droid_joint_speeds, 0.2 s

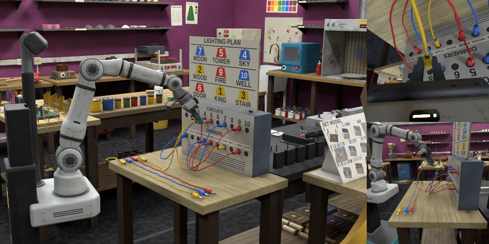R joints 8 11 97 2 38 -3, 658 -81 1115, 57 -6 -82, 11 99 0, 16. Torso joints 416. Base. Camera -300 -2013 1587, 40 89 -22, 91 -41 0

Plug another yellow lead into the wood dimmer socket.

[-0.17, 0.21, 0.01, 0.43, -0.17, -0.76, 1.00, 0.000, 0.000, 0.000, 0.00]
